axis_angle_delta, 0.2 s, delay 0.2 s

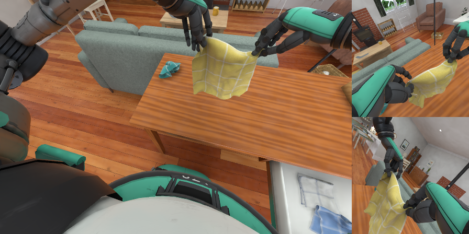R 489 -116 1074, 27 39 -88, 63 62 47, 0, tips 12 41 124, 23 47 125, 4 52 126, -12 47 121, -28 49 109. L 487 43 1071, -9 -34 -94, -97 25 0, 0, tips 19 -57 118, 21 -91 126, 4 -44 124, -12 -47 122, -28 -49 109. Base. Head 15 54. Camera 122 19 1278, 46 15 -87, 26 -97 -3

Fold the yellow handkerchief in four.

right thumb: 0.6 1.8 -0.7; index: -0.3 -1.0 -0.4; middle: 0.0 -0.6 -0.3; little: 0.0 0.1 0.0
left gripper: 0.0; thumb: -0.2 -0.3 -0.2; index: 0.0 -0.1 0.0; middle: 0.0 0.2 -0.1; ring: 0.0 0.0 0.0; little: 0.0 0.0 0.0
base: 0.0 0.0 0.0
